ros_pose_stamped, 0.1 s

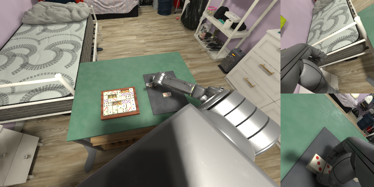R 481 -411 747, 0 0 -100, 91 -42 0, 14, tips 13 21 104, 13 58 105, 6 37 60, -9 34 54, -18 33 48. L 433 364 1135, 0 0 -100, -100 0 0, 81, tips 13 10 103, 18 -89 104, 3 -90 105, -11 -90 102, -24 -88 86. Base. Head -35 57. Camera 110 -40 1417, 45 -31 -84, -57 -82 0
right_pose: {position: {x: 0.4811, y: -0.4113, z: 0.7474}, orientation: {x: 0.844, y: 0.537, z: -0.003, w: 0.000}}
right_gripper: {position: 0.0141}
right_thumb: {thumb_x: 0.0127, thumb_y: 0.0207, thumb_z: 0.1042}
right_index: {index_x: 0.0132, index_y: 0.0579, index_z: 0.1053}
right_middle: {middle_x: 0.0056, middle_y: 0.0369, middle_z: 0.0603}
right_ring: {ring_x: -0.0086, ring_y: 0.0339, ring_z: 0.0538}
right_little: {little_x: -0.0178, little_y: 0.0329, little_z: 0.0485}
left_pose: {position: {x: 0.4335, y: 0.3642, z: 1.1345}, orientation: {x: 0.707, y: -0.707, z: 0.000, w: 0.001}}
left_gripper: {position: 0.0806}
left_thumb: {thumb_x: 0.0127, thumb_y: 0.0104, thumb_z: 0.1033}
left_index: {index_x: 0.0177, index_y: -0.0890, index_z: 0.1042}
left_middle: {middle_x: 0.0034, middle_y: -0.0895, middle_z: 0.1052}
left_ring: {ring_x: -0.0105, ring_y: -0.0901, ring_z: 0.1021}
left_little: {little_x: -0.0237, little_y: -0.0879, little_z: 0.0857}
base: {forward: 0.0000, left: 0.0000, turn_left: 0.000}
head: {pan: -0.605, tilt: 0.993}

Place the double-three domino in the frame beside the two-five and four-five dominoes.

right_pose: {position: {x: 0.4813, y: -0.4120, z: 0.7568}, orientation: {x: 0.844, y: 0.537, z: -0.003, w: 0.000}}
right_gripper: {position: 0.0000}
right_thumb: {thumb_x: 0.0136, thumb_y: 0.0318, thumb_z: 0.1013}
right_index: {index_x: 0.0143, index_y: 0.0465, index_z: 0.1023}
right_middle: {middle_x: 0.0056, middle_y: 0.0369, middle_z: 0.0574}
right_ring: {ring_x: -0.0086, ring_y: 0.0339, ring_z: 0.0525}
right_little: {little_x: -0.0172, little_y: 0.0329, little_z: 0.0476}
left_pose: {position: {x: 0.4336, y: 0.3641, z: 1.1346}, orientation: {x: 0.707, y: -0.707, z: 0.000, w: 0.001}}
base: {forward: 0.0000, left: 0.0001, turn_left: 0.000}
